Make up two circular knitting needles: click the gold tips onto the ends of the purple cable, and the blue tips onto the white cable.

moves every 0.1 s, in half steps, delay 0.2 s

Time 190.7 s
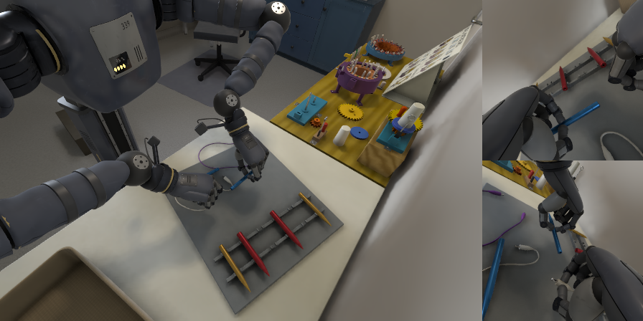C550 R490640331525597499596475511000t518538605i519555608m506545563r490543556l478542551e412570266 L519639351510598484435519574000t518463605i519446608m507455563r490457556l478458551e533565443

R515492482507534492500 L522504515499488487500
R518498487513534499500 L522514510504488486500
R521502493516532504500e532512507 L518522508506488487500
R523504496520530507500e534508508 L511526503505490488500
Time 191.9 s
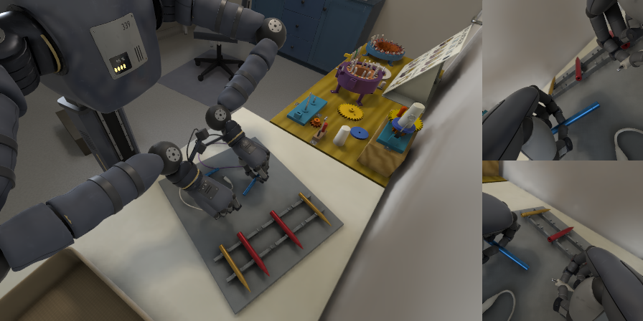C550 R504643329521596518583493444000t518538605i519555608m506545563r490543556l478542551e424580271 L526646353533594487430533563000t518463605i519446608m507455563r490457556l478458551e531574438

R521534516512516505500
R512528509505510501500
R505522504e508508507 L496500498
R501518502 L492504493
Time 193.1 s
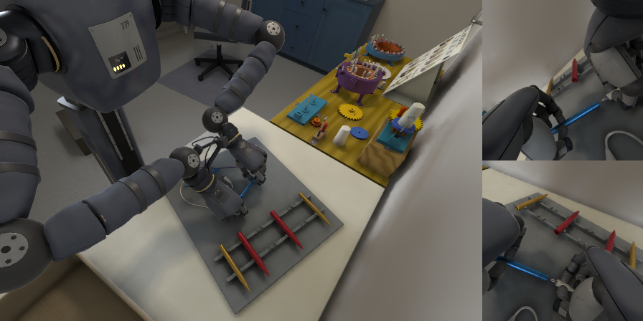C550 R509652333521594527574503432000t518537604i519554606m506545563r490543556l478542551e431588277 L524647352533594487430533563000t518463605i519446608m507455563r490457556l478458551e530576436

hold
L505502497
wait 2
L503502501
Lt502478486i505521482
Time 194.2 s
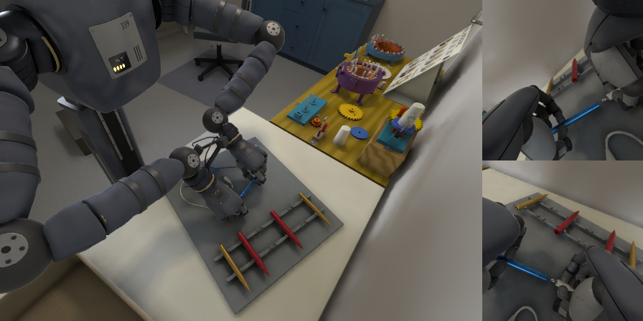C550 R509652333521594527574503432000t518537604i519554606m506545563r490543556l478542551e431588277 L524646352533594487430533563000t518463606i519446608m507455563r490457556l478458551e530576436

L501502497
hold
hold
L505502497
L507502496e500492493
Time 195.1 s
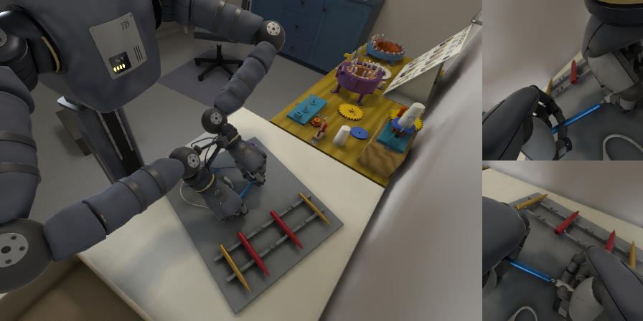C550 R509652333521594527574503432000t518537604i519554606m506545563r490543556l478542551e431588277 L523646350533594487430533563000t517463606i519446608m507455563r490457556l478458551e530575434

hold
hold
hold
R498520501 L492504493500498500500
R498522501 L483506487499494498500
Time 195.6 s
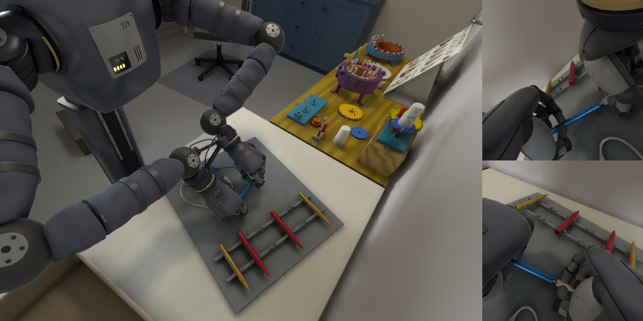C550 R509652333521594527574503432000t518537604i519554606m506545563r490543556l478542551e431588276 L523647350533593487430534563000t517463605i519446608m507455563r490457556l478458551e530576434

L479506484499492498500
R499524503 L479506484500494500500
L483506487
hold
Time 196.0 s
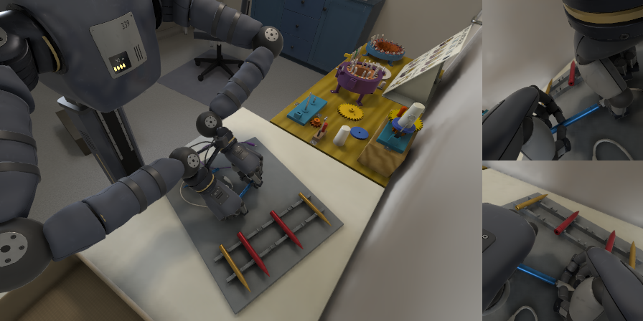C550 R509652333521594526574503432000t517537604i520554606m506545563r490543556l478542551e431588276 L521647349535593488427535559000t516463605i519446608m507455563r490457556l478458551e528578431

hold
L485510490501502502500
L481512490498500501500
R499524503 L478512490t507479487i505522481
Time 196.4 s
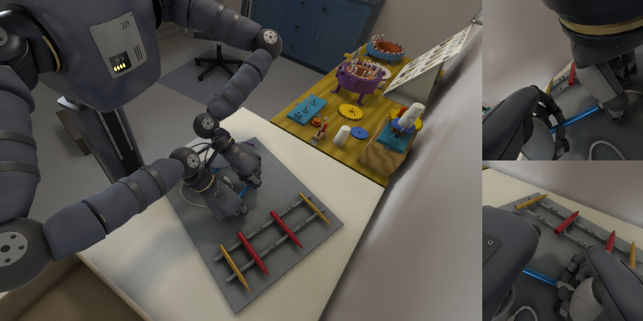C550 R509652333521594526574503432000t516537604i520554606m506545563r490543556l478542551e431588276 L521647348535593488426535558000t514462605i519446608m507455563r490457556l478458551e528579429

L483510491501500502500
L485508490
L486508487
hold
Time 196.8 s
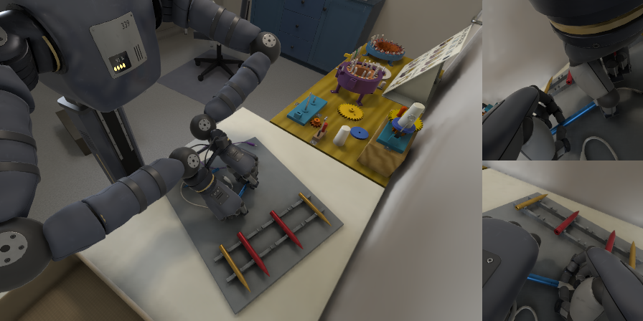C550 R509652333521594526574503432000t516537604i520554606m506545563r490543556l478542551e431588276 L519648349535593488425536556000t515463605i519446608m507455563r490457556l478458551e527581429

Lt505478485i505521483
hold
hold
R499522503 L495504491e499494491
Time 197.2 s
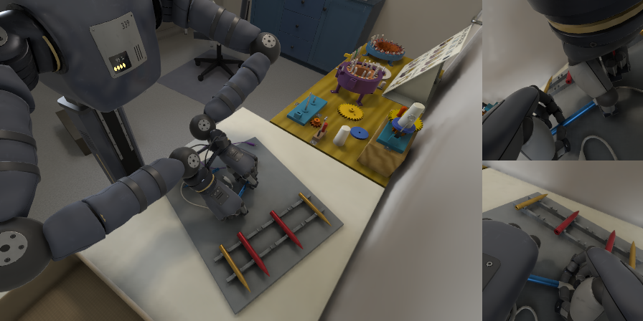C550 R509652333520594526574503432000t515537604i520554606m506545563r490543556l478542551e431588276 L518648349535593488425536556000t515463605i519446608m507455563r490457556l478458551e527581429

R499520503 L500502496
R499512503 L503502501
R499506503 L505502504
R498502501 L505500504
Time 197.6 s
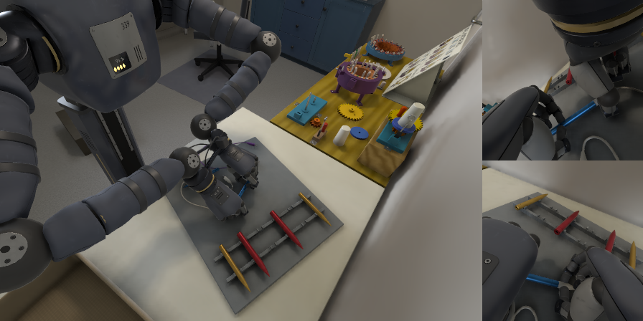C550 R509652333520594527574503432000t515537604i520554606m506545563r490543556l478542551e431588276 L519648349535593488425535556000t516463605i519446608m507455563r490457556l478458551e527580429

R498500501 L505500504
hold
hold
R499500498
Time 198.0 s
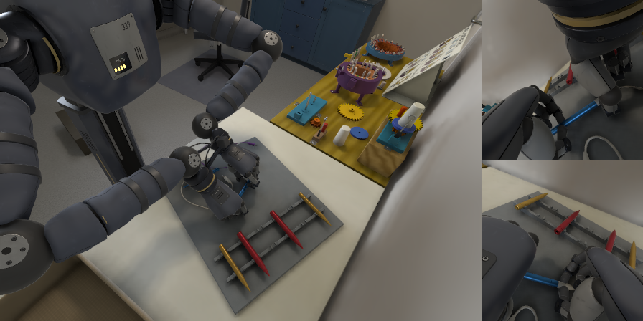C550 R509652334519594527574504432000t516537605i519554607m506545563r490543556l478542551e431588276 L519648349534593488426535557000t517463605i519446608m507455563r490457556l478458551e528580430

hold
Lt503483489i504517488
L501502502t501494497i501507497
L500502500t500501500i500499500
Lt500502500i500498500
L499500498t500503500i500497499
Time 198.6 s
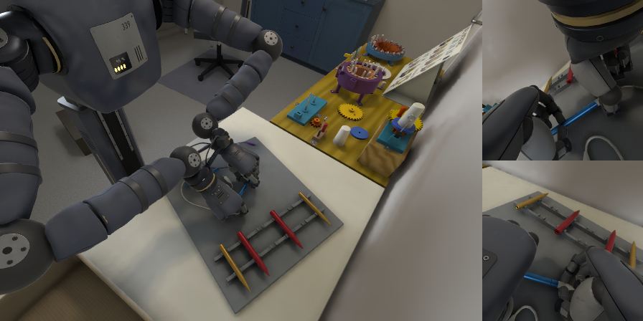C550 R509652334519594527574504433000t516537605i519554607m506545563r490543556l478542551e431588276 L519648349534593488426535557000t517464606i519446608m507455563r490457556l478458551e528580430

Lt500504500i500496499
L500496500t500505500i499494499m500501503r500502502l500501502
R500498500 L501488506t501507501i499491500m500501507r500501504l500501503
R500496500498502501500 L502480515500502500500t501504500m500502507r500502507l501502506
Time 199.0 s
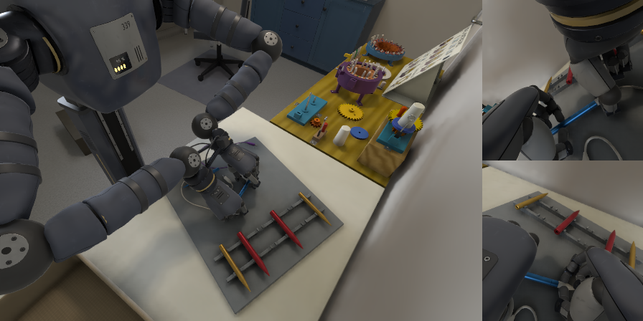C550 R509652333519594527574504433000t516537605i519554607m506545563r490543556l478542551e431588276 L519648349534593488426535557005t516468606i519441607m507455563r490457556l478458551e528580430

R499496503492504507500 L504474532501508502500m500500506l501501503
R500496504488506511500 L510470550501514502500m500500505r500500504e519460561
R502496503483508514500 L515470563502520503500t500499500r500500502l500500502e519448581
R501498502479510516500 L517472566500524504500r500500502e513450599
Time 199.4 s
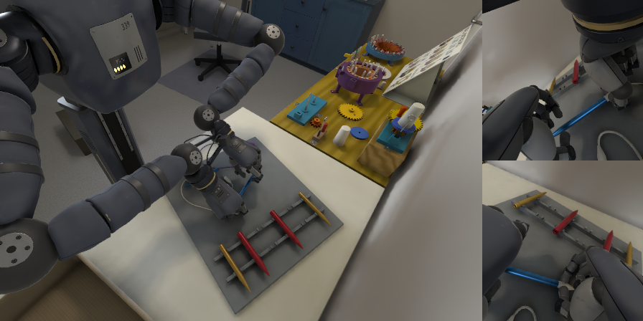C550 R509651333516596523572504431000t516537605i519554607m506545563r490543556l478542551e432587277 L520643354534593487428534560013t517473606i518434608m507457571r490459562l479460556e530577434

R501502502482510513500 L514478561502526503500e506454598
R498504501487506510500 L513484555503526501500r500500502l500500502e499458591
R499504498491504505500 L510488545503528501500r500501501
R500504500t504516490i503484489 L506490538502528499500r500501501e487478581
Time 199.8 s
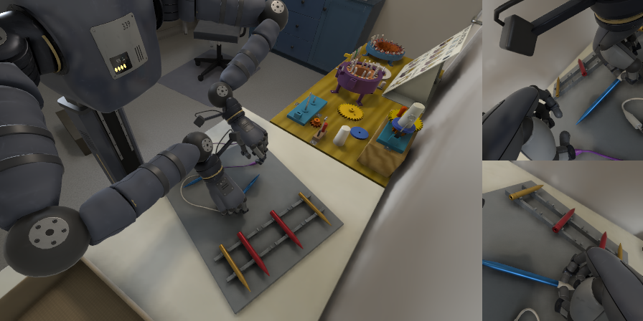C550 R509651333508599510567502426000t516537605i519554607m506545563r490543556l478542551e441587282 L523638367529594483439532573012t517472606i518433608m507457574r490459565l478460558e532566454

Rt501506497i501494497 L503492533503528498500l501501501e482494577
Rt500499500i500501500 L500496528502526496500e480504566
Rt500498500i500502500 L498498520502526496500e483500551
Rt500497500i500503499 L496500514504528495500e485498538
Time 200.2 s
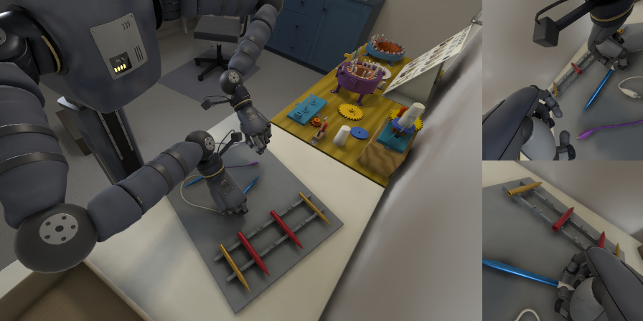C550 R508652333507600507566501425000t516537605i519555607m506545563r490543556l478542551e443588283 L524636375526594479456531584012t517472606i518433608m507457574r490460566l479461559e530561471

Rt500496500i500504499 L493502508504528495500e487500526
R500498500t501492501i499509500m500499505r500500503l501498502 L489504501504526495500
R498486501m500500506r500499504l500498505 L486506496504526495500
R495472503499498498500t502497501i499505501m500500506r501497505l500499504 L485508490505528497500
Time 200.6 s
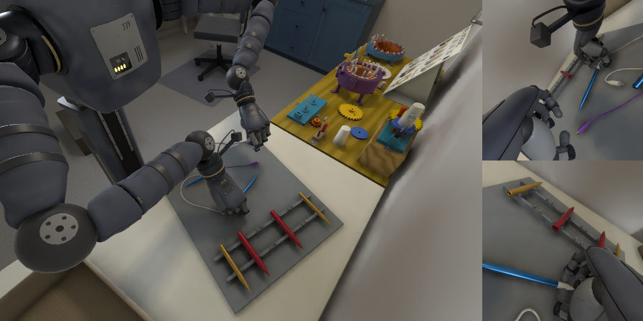C550 R508652333507600507566501425004t515533605i519559607m506545563r490543556l478542551e443588283 L523636378525594477475530592012t517472606i518433608m507457574r490460566l479461560e526561480

R483456507496494493500m500500506r500498506l500499503e498478488 L481508483507528496500
R468446512494490485500t501501500i499500500m500499505e490476483 L478508478508526498500
R448448523491484480500m500499504r500501503l500500502e480488481 L474510471507526500500
R433462532491478480500r500500502l501500502e475498484 L473510465508526502500
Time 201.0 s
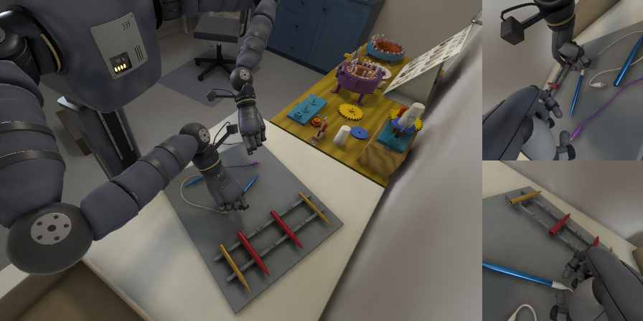C550 R506645334510599505568497427011t517528606i518565608m506544571r490540563l478540556e443585282 L519638375523594476496526596012t517472606i518433608m507457574r490460566l479461560e527558478

R421484536494472490500r500500502e474500487 L472512463510526506500
R416502539497470502500l500500502e478502490 L472512459512524509500
R423514535499472514500l500500502e484502493 L470514455512522509500
R436520530501476522500e490500494 L471512454512520509500
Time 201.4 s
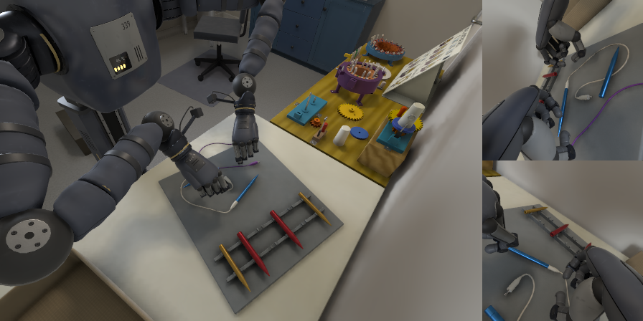C550 R491638341520598503579485441011t517528606i517565607m506543574r490540566l479539558e438583278 L513640368516596479514519597012t517472606i518433608m507457574r490460566l479461560e531553465

R453522522503482521500e493500495 L475510461509516508500
R468518516503488517500 L480508470506512506500
R484510509501494511500 L488504484502506503500
L497502495501502502500
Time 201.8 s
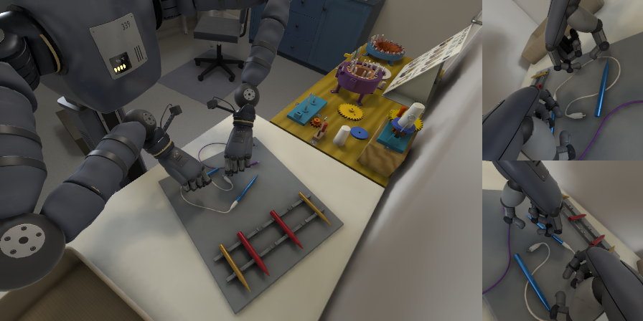C550 R478642347506600506589497454011t517529606i517565607m506543574r490540566l478539560e436584277 L507643359507599485526513596012t517472606i518433608m507457574r490460566l479461560e532546447

hold
hold
hold
hold
L498498501
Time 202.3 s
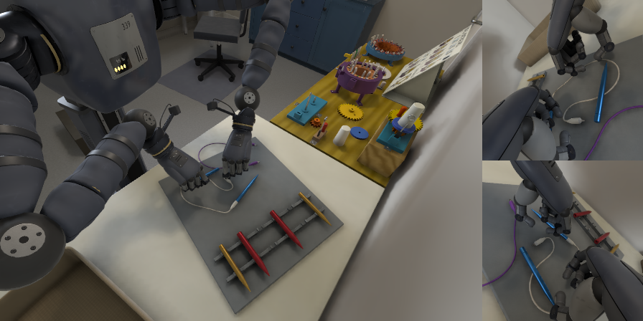C550 R477643347503600506590500455011t517529606i517565607m506543574r490540566l478539560e436584277 L506644357505599485528513595012t517472606i518433608m507457574r490460566l479461560e532546443

hold
L498498501
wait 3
R501502506500508500500t500501500i500499500 L495504496506504503500t500499500i500501500
R504506511500516500500t501505498i501496498m500500499r500500498l501500499 L493508492514508508500t500496499i500504499m500500499r500500498l500500499
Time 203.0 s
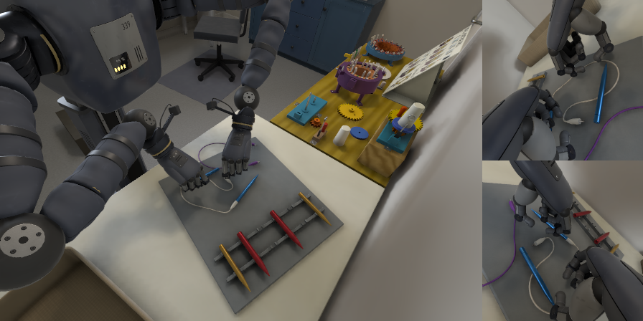C550 R477643347503600506590500455011t517529606i517565607m506543574r490540566l478539560e436584277 L506643358506599485528513595012t517472606i518433608m507457574r490460566l479461560e532545443

R509514516500524500500t500502500i500498500m500500501r500500499l501500500 L490514487518512511500t500499500i500502500m500500501r499500500l500500499
R510522517500528500500t501505498i501495498m500500498r500500498l500500498 L489520485519514512500t501495498i501505498m500500498r500500498l500500498
R509528516500524500500t500500501i500500501m500500501r500500501l500500501 L491526489516512512500t500501501i500499501m500500501r500500501l500500501
R506530510500516500500t500499501i500501501l500500501e514526524 L496528493511510507500
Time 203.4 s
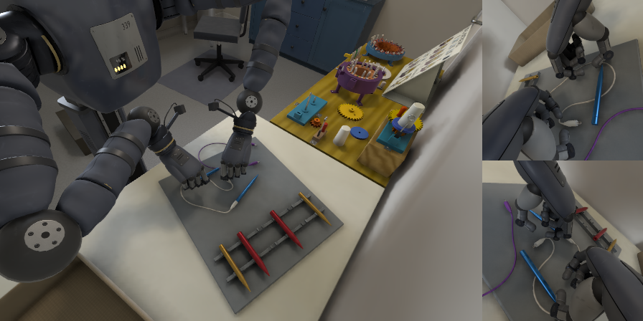C550 R478645349504600506584500446006t518532605i518563606m506543573r490540565l479539559e440588281 L504645356500600493532506594008t517469606i518436607m507457573r490460565l479461559e530540433

R503524505500508500500e508512514 L496526498506506503500
R501518502500504500500 L497518499
L500508500
R498502501 L500502500500500500500
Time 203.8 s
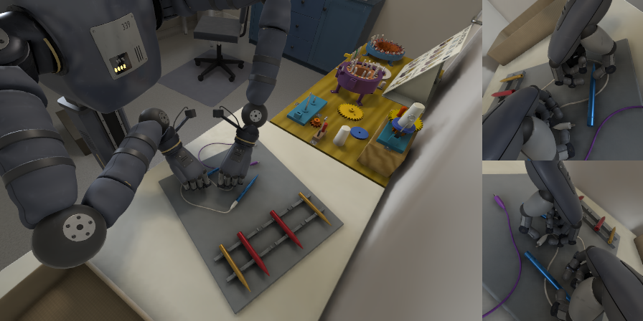C550 R480650352504600506576500436007t518531606i518563608m506543574r490540566l479539560e443594287 L503651355494600503539500592009t517470606i518435608m507457574r490460566l479461560e526539421

hold
R500500500t500504500i500496500 Lt500496500i500504500
Rt499505500i500495500 Lt500495500i500505500
Rt500504500
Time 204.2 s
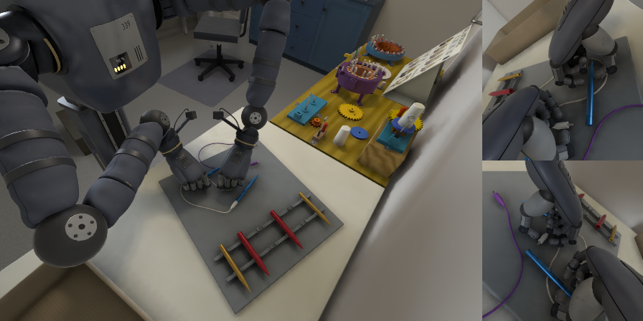C550 R479652352504600506576500435007t518531606i518563608m506543574r490540566l479539560e443595287 L502652355494600503539500592009t517470606i518435608m507457574r490460566l479461560e527540421

Rt500502500i501495500 Li500505500
Rt500501500i500495500 Li500505500
Rt500501500i500499500 Lt500499500i500505500
Rt501506495i502493495m500500499r500500499l500500499 Lt500501500i500501500
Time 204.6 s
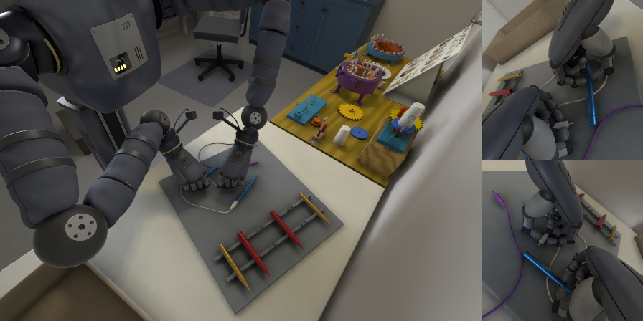C550 R480652352504600506576500435001t518535606i518559608m506543574r490540566l479539560e443595287 L502652355494600503539500592002t517465606i518440608m507457574r490460566l479461560e527540421

Rt502515489i503485489m500500497r500500497l500500497 Lt501493495i502508495m500500499r500500499l500500499
Rt503521485i505479484l501500497 Lt502484489i503515489m500500497r500500497l501500497
Ri504481486m500500497r500500497 Lt504478485i505520485
Rt503521487i504479485m500500497r500500497l501501498 Lt503480487i504519486m500500497r500500497
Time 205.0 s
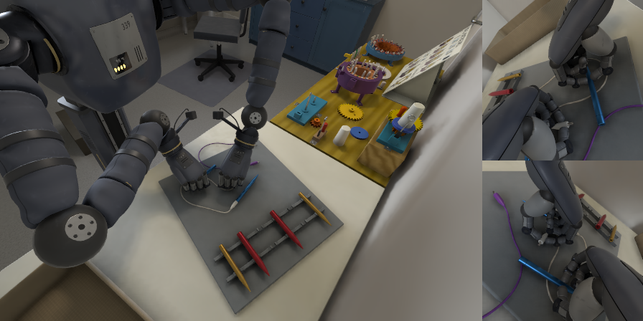C550 R480652352504600506576500435000t518537605i520556607m506543573r490540565l478539559e443595287 L502652355494600503539500592000t517465606i519444608m507457574r490460566l479461560e527540421

Rm500500497l501500498 Lt503479488i504520486m500500497r500500497l501500497
Rm500500497r500500497l500500498 Lt502479487i505521485m500500497
Rm500500497r500500497l500500498 Lm500500497r500500497
Lt503478486i505522484m500500497r500500497l500500498
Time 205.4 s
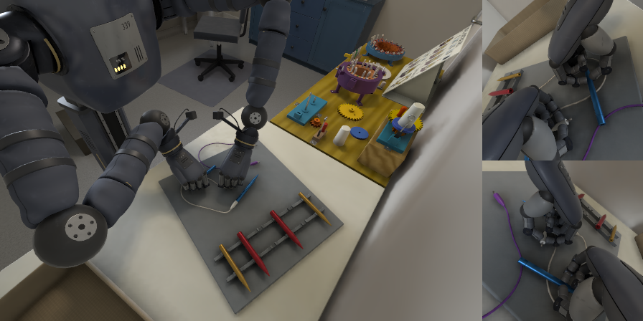C550 R480651352504600506576500435000t517538605i519555607m507543569r490540562l479540556e443595287 L502652355494600503539500592000t519462604i519445607m507457570r490460562l479461556e527540421

R500500500m500500497r500501497l500501498 L501500502
R500494500 L505492513500494500500i505522483m500500497r500499498l500499498
R500488500 L512486525498488501500
R502482499499500498500m500501498r500501499l500501498 L520482539495480499500
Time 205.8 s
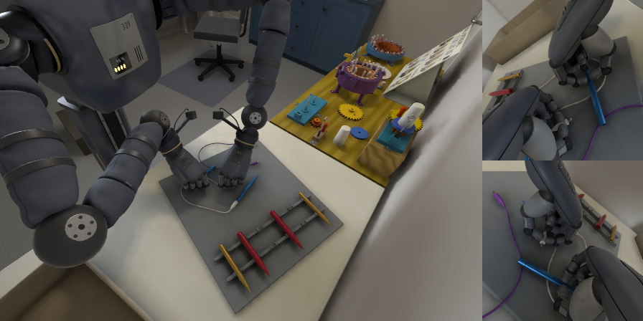C550 R480651352504600506576500435000t517538605i519555607m507544566r490540559l479540553e443595287 L502652355494600503539500592000t518462605i519445608m507457567r490460559l479461553e527540421

R502478499498498497500 L525482552491474496500t503478485i505523483m500499498r500499499l500499499
R501470495497498495500 L525484555488470495500
R503464489495496491500m500501499r499501499 L522486550486468496500
R505464485492496486500e505476488 L520488544487468494500m500499499r499499499l500499499
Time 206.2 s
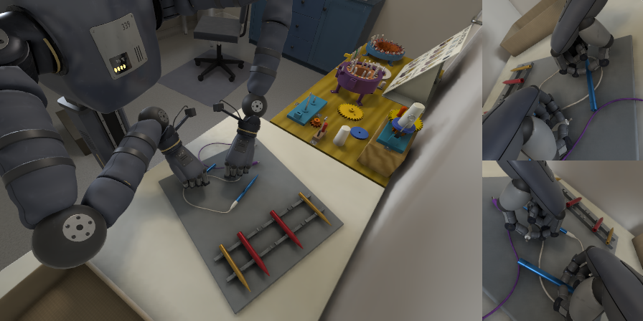C550 R480648351506600505576499435000t517538605i519555607m507544563r490541557l478541551e443594286 L506648363495600498526503597000t518462605i519445608m507456564r490459558l479460552e530540436

R506470483493494483500 L517490538487468494500
R508474477493492483500 L514492533488468495500
R510478473491492484500 L512494530488468495500r500499499
R513484467489490485500 L509496525491466496500e483548567
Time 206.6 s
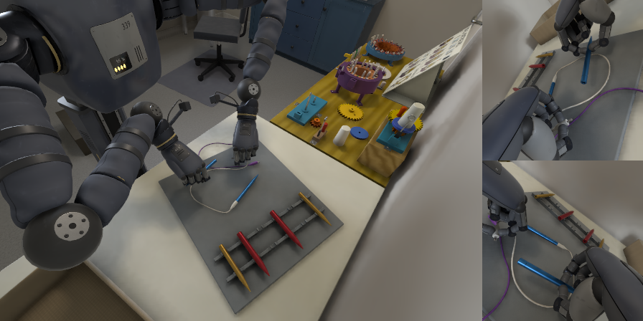C550 R481641348515599501578489438000t517538605i519555607m507545562r490542556l478542551e443589284 L511646372501599488502512599000t518462605i519445608m507455562r490458557l478458551e532551461

R517490465490488490500 L508496523492466498500e481546548
R518498462486486496500 L507496517491466501500e484538537
R518506462484488500500 L504498511493466504500e486540524
R518514467483488503500 L502500508493466508500e490532515
